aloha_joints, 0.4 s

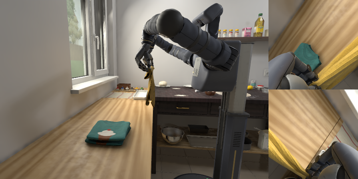R joints 123 55 -96 116 101 -106 54, 404 -259 1186, -46 -23 -86, 89 -5 -46, 0, tips 15 37 125, 21 52 126, 1 51 127, -13 47 122, -28 49 110. L joints 114 35 -88 111 102 -102 68, 415 120 1172, -44 19 -88, -89 5 45, 0, tips 16 -38 125, 22 -53 126, 5 -51 127, -13 -47 122, -28 -49 109. Torso joints 730. Base. Camera 378 980 1206, 13 -98 -17, -99 -13 0
[1.986, 0.612, -1.529, 1.940, 1.777, -1.784, 1.182, 0.00, 0.016, -0.038, 0.125, 0.022, -0.053, 0.126, 0.005, -0.051, 0.127, -0.013, -0.047, 0.122, -0.028, -0.049, 0.109, 2.149, 0.961, -1.679, 2.025, 1.766, -1.856, 0.944, 0.00, 0.015, 0.037, 0.125, 0.021, 0.052, 0.126, 0.001, 0.051, 0.127, -0.013, 0.047, 0.122, -0.028, 0.049, 0.110, 0.730, 0.000, 0.000, 0.000]

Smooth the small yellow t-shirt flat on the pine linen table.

[2.135, 0.608, -1.577, 1.976, 1.902, -1.786, 1.233, 0.00, 0.021, -0.079, 0.103, 0.019, -0.030, 0.115, 0.005, -0.036, 0.119, -0.013, -0.047, 0.122, -0.028, -0.049, 0.109, 2.229, 0.994, -1.675, 2.058, 1.844, -1.871, 0.940, 0.00, 0.021, 0.078, 0.103, 0.018, 0.027, 0.113, 0.005, 0.038, 0.119, -0.013, 0.047, 0.122, -0.028, 0.050, 0.109, 0.730, 0.000, 0.000, 0.000]
